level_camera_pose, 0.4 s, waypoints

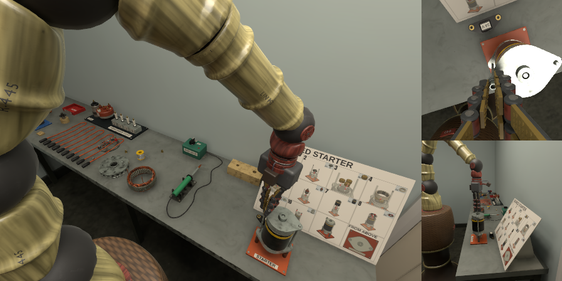R 176 498 362, -1 100 0, 69 0 -72, 8. Base. Camera 710, 1 60 80, 100 -2 0
R544625340499600500569500428008 B500500500

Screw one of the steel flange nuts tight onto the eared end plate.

R544625341499600500569501428020
